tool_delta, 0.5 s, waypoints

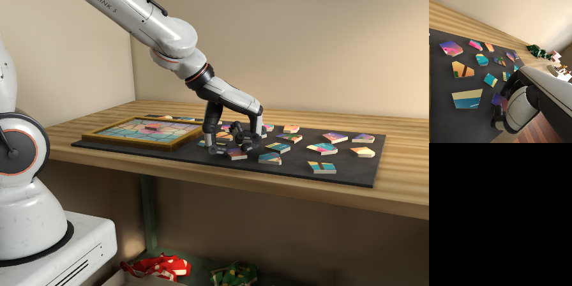R 38 299 881, 0 100 0, 96 0 29, 16, tips 24 40 155, 24 93 157, 9 62 105, -14 57 93, -30 56 85. Camera 309, -1 29 96, 100 3 0

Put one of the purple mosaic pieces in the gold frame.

R500500500500500499485t501508496i502491496m500499494r500500495l501501495
